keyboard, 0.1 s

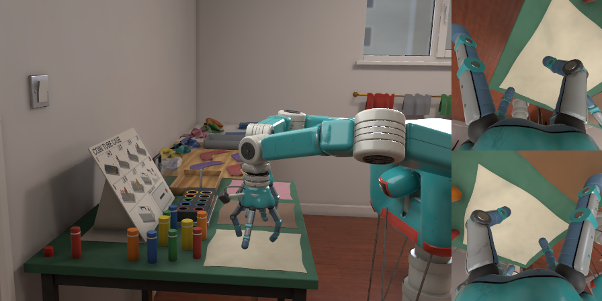R 97 399 1201, -1 100 0, 94 1 -33, 69, tips 0 -41 123, 94 0 110, 0 41 123, -94 0 110. L 79 400 1004, 0 100 1, -94 0 33, 69, tips 0 41 123, 94 0 111, 0 -41 123, -94 0 111. Base. Camera 481, 0 19 98, 100 -1 0

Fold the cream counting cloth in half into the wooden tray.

R> d1 f5 w1 L> d1 f6 w1 x1
